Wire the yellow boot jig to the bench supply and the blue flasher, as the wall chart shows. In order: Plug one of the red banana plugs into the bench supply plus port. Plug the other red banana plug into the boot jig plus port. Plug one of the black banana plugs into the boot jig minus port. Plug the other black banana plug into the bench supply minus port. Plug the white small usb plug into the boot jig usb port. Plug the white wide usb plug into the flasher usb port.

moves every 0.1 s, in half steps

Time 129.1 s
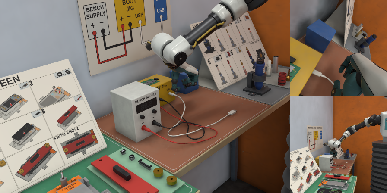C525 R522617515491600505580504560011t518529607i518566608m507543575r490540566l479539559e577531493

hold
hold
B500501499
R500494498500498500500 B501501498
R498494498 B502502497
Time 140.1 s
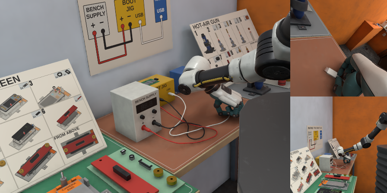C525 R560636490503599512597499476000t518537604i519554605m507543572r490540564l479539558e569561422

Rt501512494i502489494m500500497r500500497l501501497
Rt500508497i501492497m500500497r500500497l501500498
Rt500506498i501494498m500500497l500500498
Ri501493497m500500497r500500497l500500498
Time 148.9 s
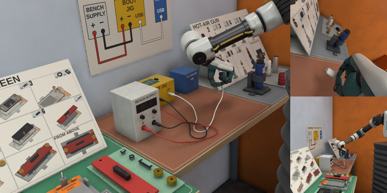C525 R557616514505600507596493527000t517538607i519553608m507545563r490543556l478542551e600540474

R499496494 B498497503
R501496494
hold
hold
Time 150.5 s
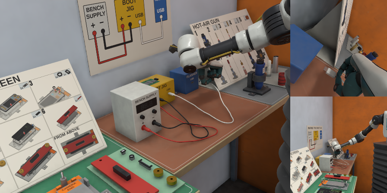C525 R550622536509599507575489565000t517538607i519552609m507545563r490543556l478542551e589554467

R486520516t503516490
R491512507
R494504503t502514492i503487491
Rt502510494i502491494
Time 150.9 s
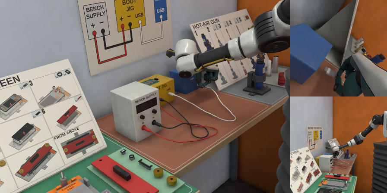C525 R548625538509599508573488567000t517538607i519552609m507545563r490543556l478542551e582557463

Rt502508495i502492495
hold
hold
hold
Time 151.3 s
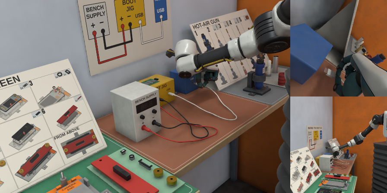C525 R548626539509599508573488567000t518538607i522552609m507545563r490543556l478542551e582557463

hold
R500496500
hold
hold
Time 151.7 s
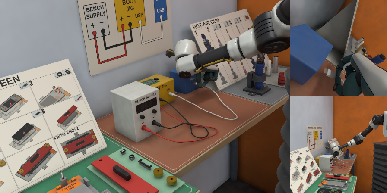C525 R548626539509599508573488567000t518538607i522552609m507545563r490543556l478542551e581557463

hold
R506494487497508496500
R513494478495514493500
R515494476495518491500
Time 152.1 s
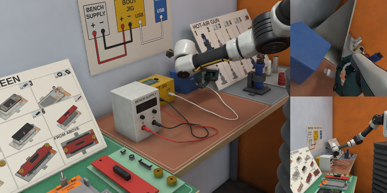C525 R549625537512599506576487563000t518538607i522552609m507545563r490543556l478542551e580558463

R515494478495516491500
R510494482497510494500
R507496491498504498500
hold
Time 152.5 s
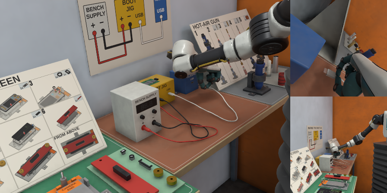C525 R551625534516599502580485558000t518538607i522552609m507545563r490543556l478542551e578558462

hold
hold
hold
R506494497502502500500 B499499502
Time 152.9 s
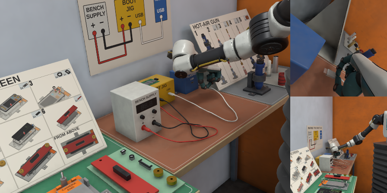C525 R551625534516599502581486558000t518538607i522552609m507545563r490543556l478542551e578558462

R510496497 B498498505
R516496496500504500500 B497497508
R519496495 B496496511
R523496495500506500500 B495494513
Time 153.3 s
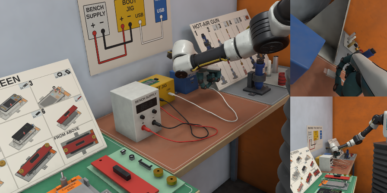C525 R551625534516599502581485557000t518538607i522552609m507545563r490543556l478542551e580557464

R527496494500506500500 B494493515
R531496493500508500500 B494493517
R535494493500508500500 B493493519
R535494491500508500500 B492492520
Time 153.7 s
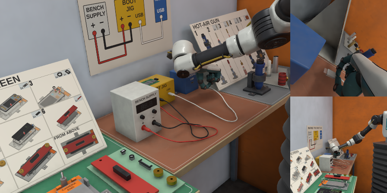C525 R551625534516599502581485557000t518538607i522552609m507545563r490543556l478542551e583555469

R537494491500508500500 B492491521
R541496492500510500500 B492491522
R542496494500510500500 B491491523
R539496492498510500500 B491490523
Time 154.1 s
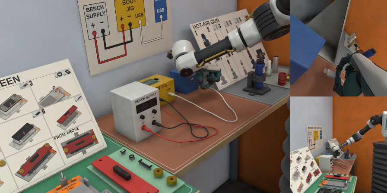C525 R551625534516599503581485557000t518538607i522552609m507545563r490543556l478542551e587551477

R539494490498510500500 B492490523
R539494492500510500500t501509495 B492490523
R537496493500510500500t501508495 B492491522
R537494491500508500500 B492492521
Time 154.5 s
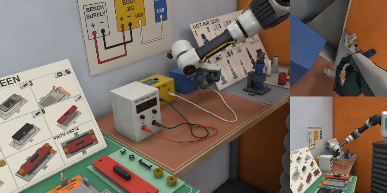C525 R550626534516599502581486557000t518538607i522552609m507545563r490543556l478542551e588544485

R535492493500508498500 B492492520
R533494493500508498500 B493492518
R527496494500508500500 B494493516
R523494495500506500500 B494495514
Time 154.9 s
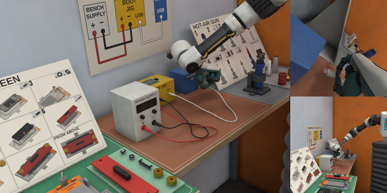C525 R551625535516599502581485557000t518538607i522552609m507545563r490543556l478542551e586537492

R519494493500504500500 B495495513
R517494493500504500500 B497496510
R514494496 B497497507
R508494497 B498498505
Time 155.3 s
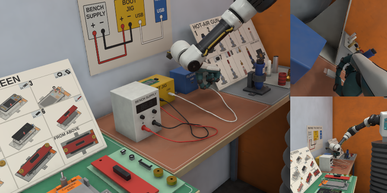C525 R550626534516599503581485557000t518538607i522552609m507545563r490543556l478542551e584532495

hold
hold
hold
R510494488497508496500
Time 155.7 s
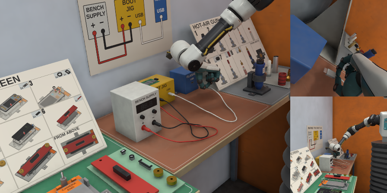C525 R550625534516599503580485558000t518538607i522552609m507545563r490543556l478542551e583532496

R519492481495514493500
R518492483497514494500
R509494491499508496500
hold
